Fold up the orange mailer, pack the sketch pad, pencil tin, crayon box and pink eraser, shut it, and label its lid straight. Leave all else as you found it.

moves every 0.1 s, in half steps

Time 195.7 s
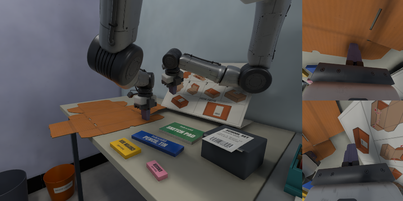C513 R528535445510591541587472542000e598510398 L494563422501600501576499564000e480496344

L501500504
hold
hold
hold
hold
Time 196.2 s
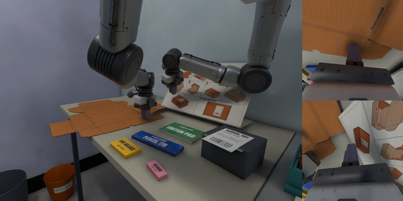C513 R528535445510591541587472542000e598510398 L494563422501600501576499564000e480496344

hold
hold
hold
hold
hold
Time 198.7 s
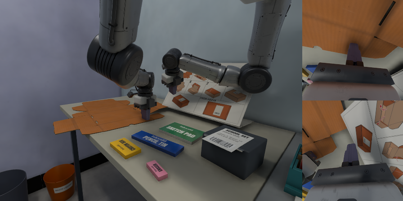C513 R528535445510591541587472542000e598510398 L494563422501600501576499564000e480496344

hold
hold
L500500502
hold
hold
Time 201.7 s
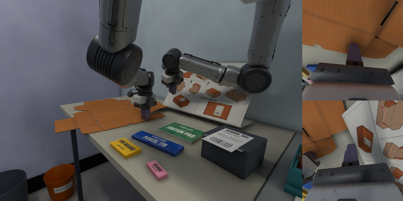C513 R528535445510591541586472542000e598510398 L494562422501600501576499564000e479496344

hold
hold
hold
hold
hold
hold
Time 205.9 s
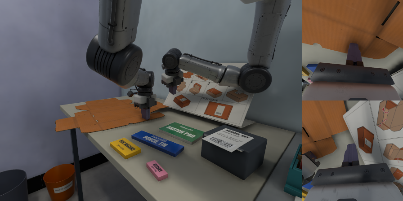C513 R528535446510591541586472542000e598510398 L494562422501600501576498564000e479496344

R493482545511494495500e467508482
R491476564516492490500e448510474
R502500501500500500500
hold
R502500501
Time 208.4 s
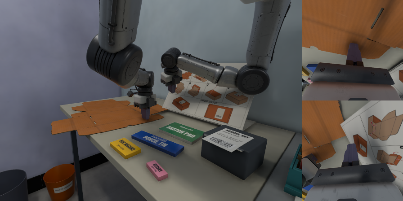C513 R527534448510590542586471542000e594511395 L494562422501600501576499564000e479496344

R497490530507496496500e480502493
R498484550514492488500e461506483
R502478564516490482500e444506475
R509478568516488473500e433504469
R517478566515488467500e426502467
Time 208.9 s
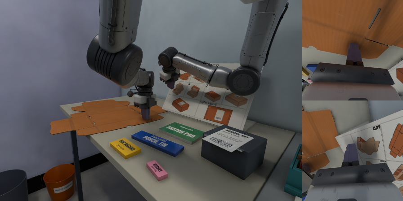C513 R527529461517583553579457544000e584512391 L494562422501600501576499564000e479496344

R525484558509488461500e425498465
R527490543504488460500e432496466
R525496527499488463500e443494471
R520500514497492472500e459494477
R512500507498496484500e476496485
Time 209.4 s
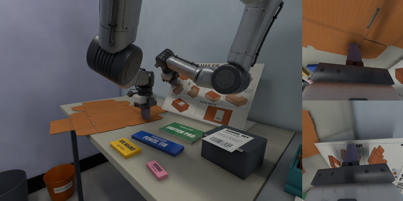C513 R533527470535574557557435550000e568511383 L494562422501600501576499564000e479496344

R505500503500498494500
R502500501
hold
hold
hold
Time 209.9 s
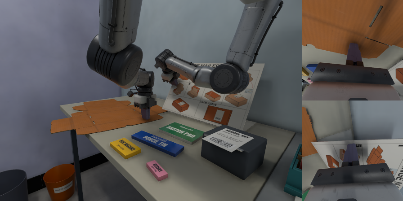C513 R534527471537573558555433550000e567511383 L494562422501600501576498564000e479496344

hold
hold
hold
hold
hold
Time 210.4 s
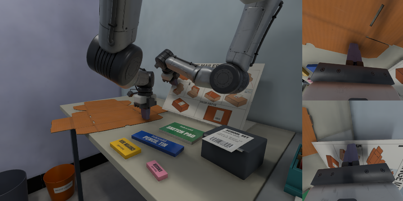C513 R534527471537573558555433550000e567511383 L494562422501600501576499564000e479496344

hold
hold
hold
hold
hold
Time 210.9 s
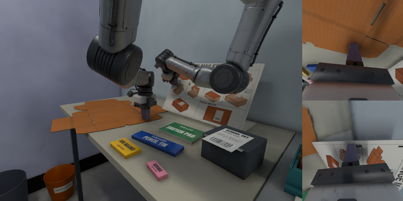C513 R534527471537573558555433550000e567511383 L494562422501600501576499564000e479496344

hold
hold
hold
hold
hold
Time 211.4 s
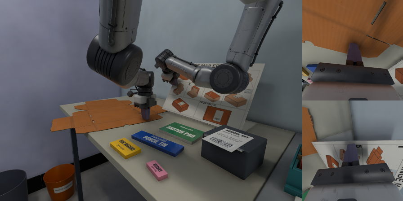C513 R534527471537573558555433550000e567511383 L494562422501600501576499564000e479496344

hold
hold
hold
hold
hold
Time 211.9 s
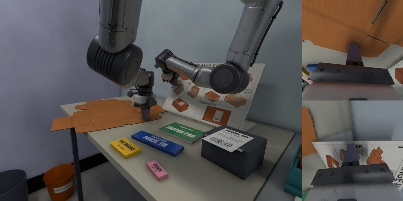C513 R534527471537573558555433550000e567511383 L494562422501600501576499564000e479496344

hold
hold
hold
hold
hold
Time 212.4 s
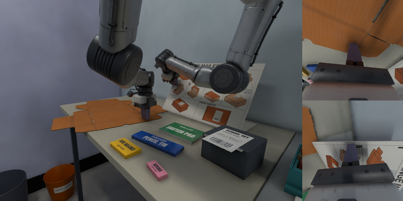C513 R534527471537573558555433550000e567511383 L494562422501600501576499564000e479496344

hold
hold
hold
hold
hold
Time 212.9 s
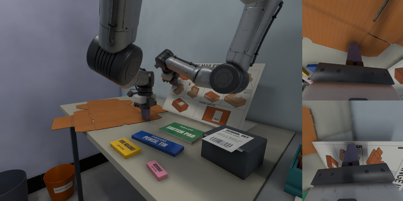C513 R534527471537573558555433550000e567511383 L494562422501600501576499564000e479496344

hold
hold
hold
hold
hold
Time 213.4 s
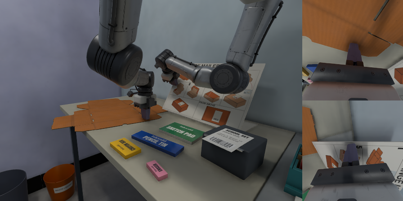C513 R534527471537573558555433550000e567511383 L494562422501600501576499564000e479496344

hold
hold
hold
hold
hold
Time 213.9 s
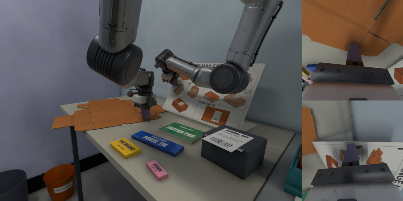C513 R534527471537573558555433550000e567511383 L494562422501600501576499564000e479496344

hold
hold
hold
hold
hold
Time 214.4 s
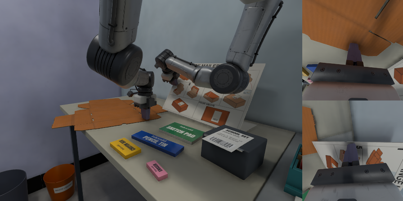C513 R534527471537573558555433550000e567511383 L494562422501600501576499564000e479496344

hold
hold
hold
hold
hold
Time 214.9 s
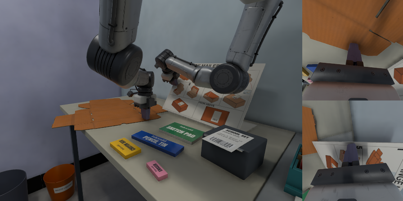C513 R534527471537573558555433550000e567511383 L494562422501600501576499564000e479496344

hold
hold
hold
hold
hold
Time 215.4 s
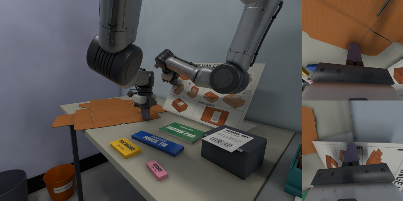C513 R534527471537573558555433550000e567511383 L494562422501600501576499564000e479496344

hold
hold
hold
hold
hold
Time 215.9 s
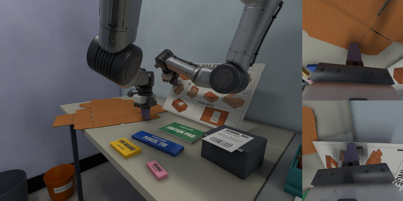C513 R534527471537573558555433550000e567511383 L494562422501600501576499564000e479496344

hold
hold
hold
hold
hold
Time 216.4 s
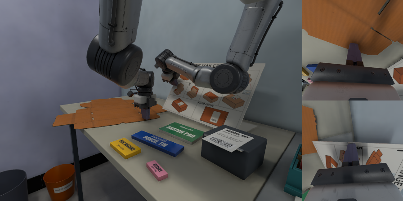C513 R534527471537573558555433550000e567511383 L494562422501600501576499564000e479496344

hold
hold
hold
hold
hold
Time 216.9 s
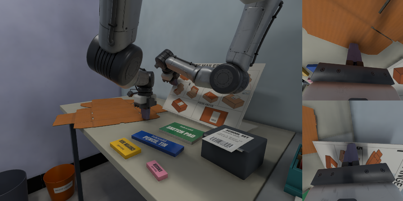C513 R534527471537573558555433550000e567511383 L494562422501600501576499564000e479496344

hold
hold
hold
hold
hold
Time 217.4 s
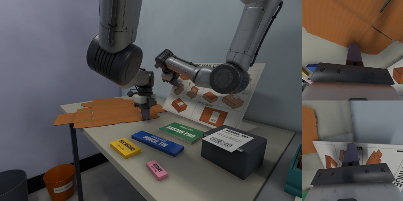C513 R534527471537573558555433550000e567511383 L494562422501600501576499564000e479496344

hold
hold
hold
hold
hold
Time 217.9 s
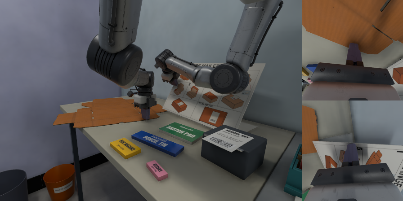C513 R534527471537573558555433550000e567511383 L494562422501600501576499564000e479496344

hold
hold
hold
hold
hold
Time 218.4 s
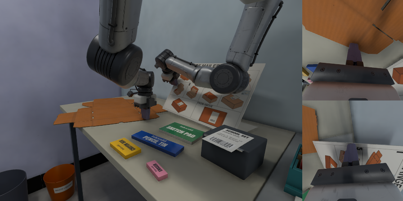C513 R534527471537573558555433550000e567511383 L494562422501600501576499564000e479496344

hold
hold
hold
hold
hold
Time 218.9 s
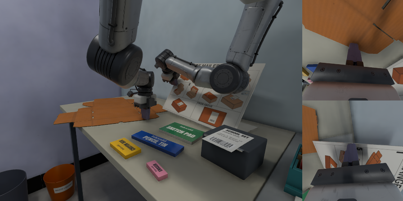C513 R534527471537573558555433550000e567511383 L494562422501600501576499564000e479496344

hold
hold
hold
hold
hold
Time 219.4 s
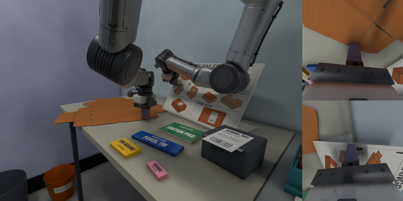C513 R534527471537573558555433550000e567511383 L494562422501600501576499564000e479496344

hold
hold
R501504498500504500500 L473488525505506505500
R501506498500506500500 L447480550510512508500
R501506498498508500500 L426480566513514511500
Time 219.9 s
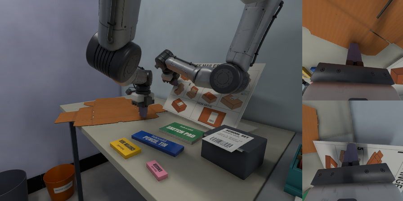C513 R534527470538573557556433549000e567511382 L489560427499600504579499561000e478494347

R501506498498508500500 L425494564513516511500
R503506495500508500500 L435512560513516511500
R503506495500508500500 L445524551511514510500
R503506495500508500500 L467526531508508506500
R501506498500508500500 L488520511
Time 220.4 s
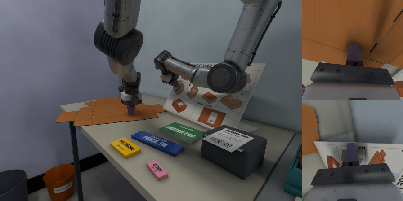C513 R534528470542573554559433545000e565511382 L473562441491599514586500551000e479484359

R504504499 L504516493500500500500
R504500501500500500500 L510516483498498499500
R508498500 L513516478495496497500
R508500500500498500500 L516516475495496497500
R508500500500496500500 L519516477495496497500
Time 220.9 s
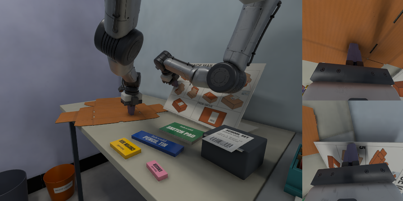C513 R535529470543573553560433544000e565511382 L474562440492599514585499552000e479485358

R509500502 L519516477495496497500
R509500502 L517516477495496497500
R509500502500498500500 L516518475495496497500
R508500500 L516518475495496497500
R510500500500496498500 L518518475495496497500
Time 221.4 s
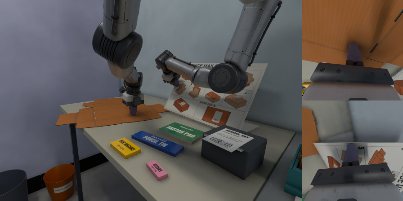C513 R536528471541573554559433545000e566511382 L477562437493599511584499555000e479487356

R508500500 L520518472493496498500
R508500500500498500500 L520518472493496498500
R508500500500498502500 L518518475495496497500
R510500500500496500500 L518518475495496497500
R510500500 L518518475495496495500
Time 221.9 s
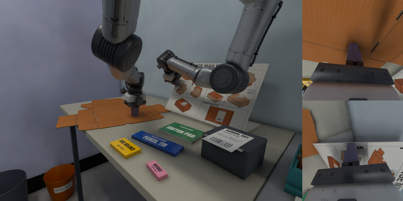C513 R537527472540573555558433547000e568511382 L480563434495600507582500557000e479489353

R509500502 L518518475495496495500
R509502502500498500500 L518518475495496497500
R509502502 L518518473495496497500
R510502500500496500500 L518518473493496498500e500508490
R511500501 L518518473493496498500e500506490
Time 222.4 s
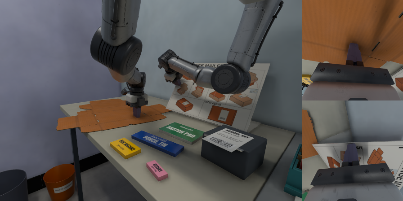C513 R539527472539573556557433548000e569512383 L483563431497600504580500560000e479491351

L520518472495496497500
R511502501498498500500 L522518472495496495500
R511502501498496500500 L522518474495496495500
R511502503500496500500 L522518474493496498500
hold
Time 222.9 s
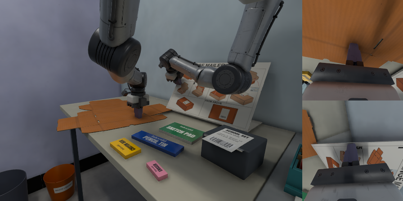C513 R540526473538573556556433549000e570512383 L485563428499600501579500562000e479492350

L516518482
hold
hold
hold
hold
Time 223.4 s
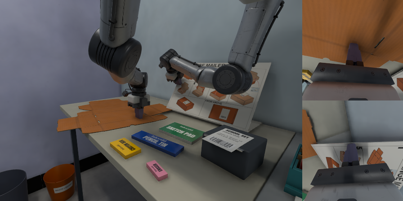C513 R540526473538573556555433549000e570512383 L486563427499600500578500562000e479492349

hold
hold
hold
hold
hold
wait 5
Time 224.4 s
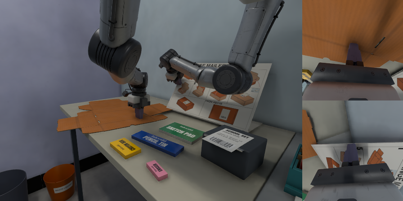C513 R540526473538573557555433550000e570512383 L486563427499600500578500562000e479492349

hold
hold
hold
hold
hold
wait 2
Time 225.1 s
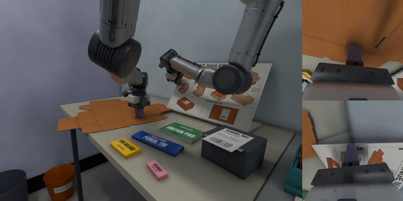C513 R540526473538573557555433550000e570512383 L486563427499600500578500562000e479493349

hold
hold
hold
hold
hold
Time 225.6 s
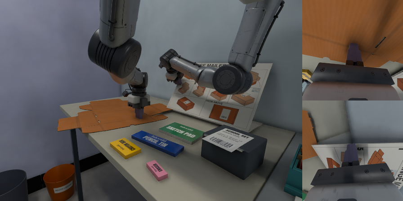C513 R540526473538573557555433550000e571512383 L486563427499600500578500562000e479493349

hold
hold
hold
hold
hold
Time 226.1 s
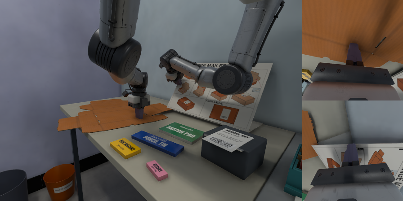C513 R540527473538573557555433550000e571512383 L486563427499600500578500562000e479493349

hold
hold
hold
hold
hold
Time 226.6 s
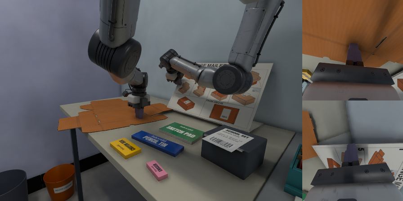C513 R540527473538573557555433550000e571512383 L486563427499600500578500562000e479493349

hold
hold
hold
hold
hold
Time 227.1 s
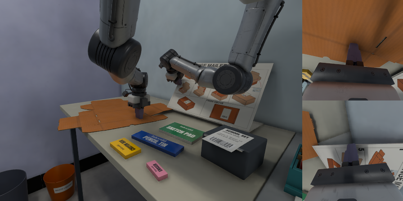C513 R540527473538573557555433550000e571512383 L486563427499600500578500562000e479493349

hold
hold
hold
hold
hold
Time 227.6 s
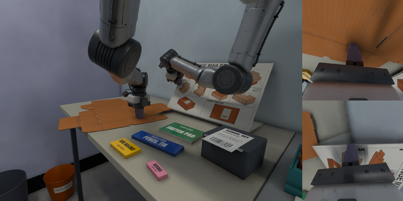C513 R540527473538573557555433550000e571512383 L486563427499600500578501562000e479493349

hold
hold
hold
hold
hold
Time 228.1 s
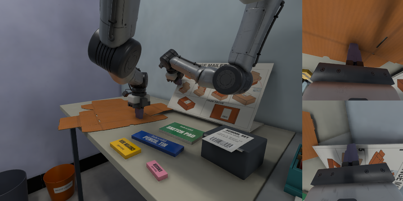C513 R540527473538573557555433550000e571512383 L486563427499600500578501562000e479493349

hold
hold
hold
hold
hold
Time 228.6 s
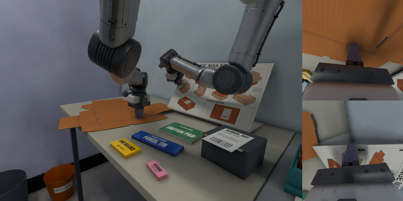C513 R540527473538573557555433550000e571512383 L486563427499600500578501562000e479493349

hold
hold
hold
hold
hold
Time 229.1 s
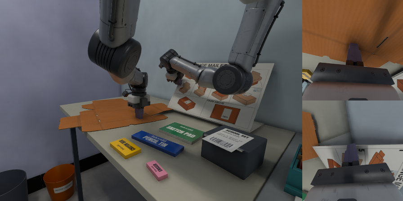C513 R540527473538573557555433550000e571512383 L486563426499600500578501562000e479493349

hold
hold
hold
hold
hold
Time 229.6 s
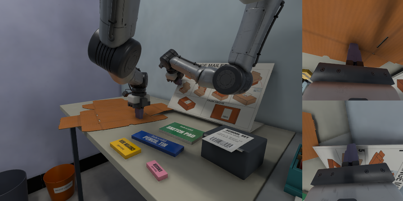C513 R540527473538573557555433550000e571512383 L486563427499600500578501562000e479493349

hold
hold
hold
hold
hold
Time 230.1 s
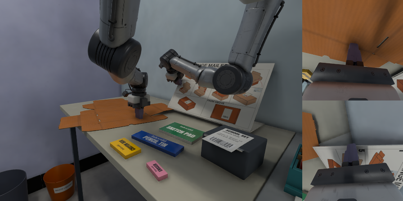C513 R540527473538573557555433550000e571512383 L486563427499600500578501562000e479493349

hold
hold
hold
hold
hold
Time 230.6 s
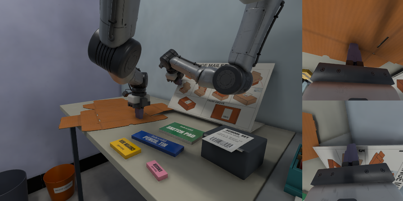C513 R540527473538573557555433550000e571512383 L486563427499600500578501562000e479493349

hold
hold
hold
hold
hold
